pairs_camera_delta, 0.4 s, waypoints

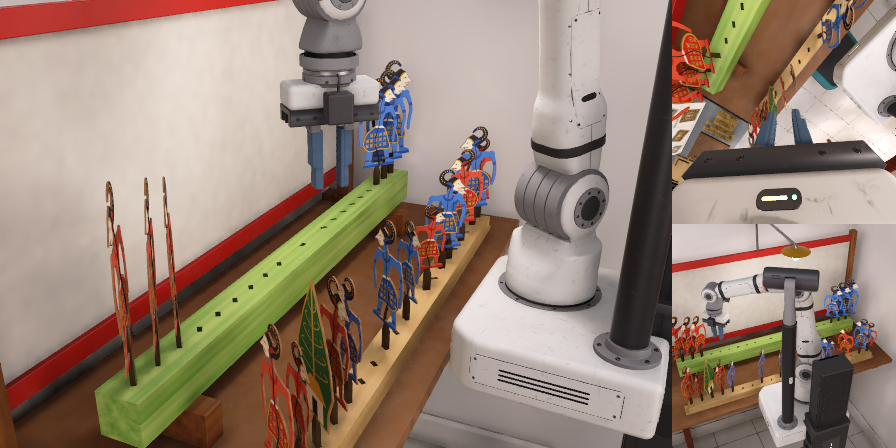R -8 -59 862, 0 92 38, 95 -12 29, 22. Base. Camera 1468, 0 -93 -38

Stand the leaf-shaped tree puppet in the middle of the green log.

position x=-17 y=+25 z=-64 rotation rx=-0.5 ry=-6.2 rz=-2.9
